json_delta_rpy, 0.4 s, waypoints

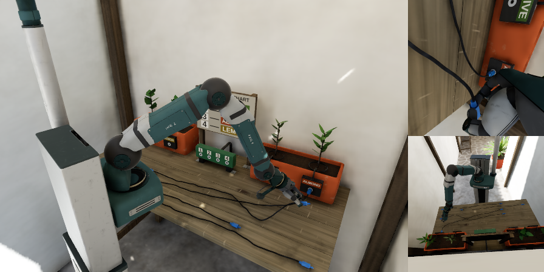R 602 -354 100, 19 -80 -57, 85 42 -31, 4, tips 18 31 108, 19 56 109, 7 45 63. Base. Camera -237 -739 847, 58 67 -46, 75 -66 -1

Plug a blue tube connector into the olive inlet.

{"arm": {"position": {"x": 0.7, "y": 59.1, "z": 5.8}, "rotation": {"roll": -6.3, "pitch": 8.9, "yaw": 14.0}, "grip": 0.00, "thumb": {"thumb_x": -1.0, "thumb_y": 6.0, "thumb_z": -5.0}, "index": {"index_x": 3.0, "index_y": -13.0, "index_z": -8.0}, "middle": {"middle_x": 0.0, "middle_y": 0.0, "middle_z": 0.5}}}
